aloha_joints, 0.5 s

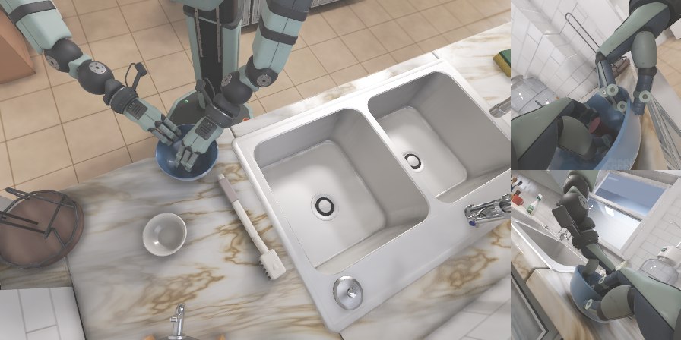R joints 108 6 34 94 -32 4 -57, 480 140 958, -3 57 -82, 42 75 51, 0, tips 13 33 104, 19 45 105, 4 44 105, -11 44 103. L joints 133 23 -4 123 -31 34 -45, 519 191 944, 30 -22 -93, -91 21 -35, 28, tips 14 -24 103, 17 -76 108, 3 -53 106, -10 -64 102. Torso joints 743. Camera 748 376 1528, -40 -3 -92, -31 95 10
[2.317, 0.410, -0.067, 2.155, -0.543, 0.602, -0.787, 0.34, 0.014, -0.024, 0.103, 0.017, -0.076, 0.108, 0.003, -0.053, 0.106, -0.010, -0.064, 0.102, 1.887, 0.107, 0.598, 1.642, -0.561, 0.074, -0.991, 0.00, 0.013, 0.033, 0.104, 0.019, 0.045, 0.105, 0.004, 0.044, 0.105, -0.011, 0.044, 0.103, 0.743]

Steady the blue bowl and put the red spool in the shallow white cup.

[2.414, 0.395, -0.085, 2.192, -0.504, 0.566, -0.737, 0.15, 0.012, -0.034, 0.101, 0.017, -0.075, 0.108, 0.003, -0.043, 0.102, -0.010, -0.063, 0.102, 1.887, 0.108, 0.598, 1.644, -0.562, 0.076, -0.991, 0.00, 0.015, 0.050, 0.097, 0.017, 0.035, 0.101, 0.004, 0.039, 0.102, -0.010, 0.040, 0.101, 0.743]
